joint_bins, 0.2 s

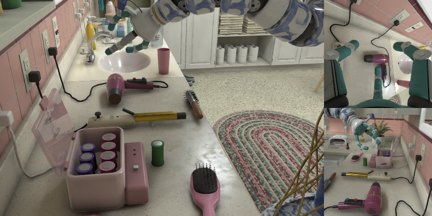R joints -5 4 -21 28 -81 -24 108, 764 -273 243, 55 -64 -54, -64 -73 23, 79, tips 0 -53 147, 39 22 146, -39 22 146. Torso joints 731. Camera 987 580 458, -35 -83 -44, -92 39 0

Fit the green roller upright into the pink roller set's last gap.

120 125 121 132 139 133 93 151 128 121 128 142 136 130 114 136 130 128
